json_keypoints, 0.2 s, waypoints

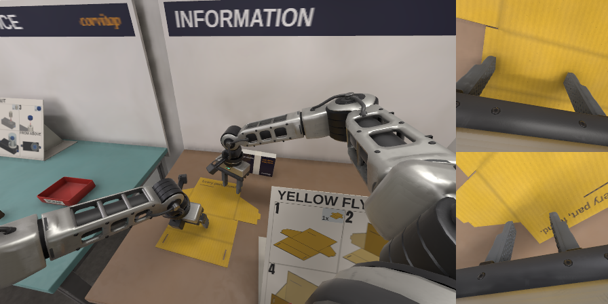R 473 -310 57, 1 -1 -100, 94 34 1, 50. L 456 -132 16, 21 -24 -95, -74 -67 0, 100. Base. Camera 112 -50 515, 69 -46 -56, -56 -83 0
{"right": {"points": [471.2, -309.8, 177.3, 440.0, -322.2, 56.9, 505.9, -298.7, 57.7]}, "left": {"points": [430.2, -103.1, 130.1, 411.4, -172.0, 16.5, 500.3, -91.8, 16.3]}, "base": [0.0, 0.0, 0.000]}

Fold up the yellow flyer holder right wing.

{"right": {"points": [472.2, -309.4, 176.7, 440.9, -321.9, 56.3, 506.7, -298.3, 57.0]}, "left": {"points": [436.8, -75.8, 120.4, 424.9, -145.9, 6.7, 504.4, -56.0, 6.2]}, "base": [0.0, 0.1, 0.001]}
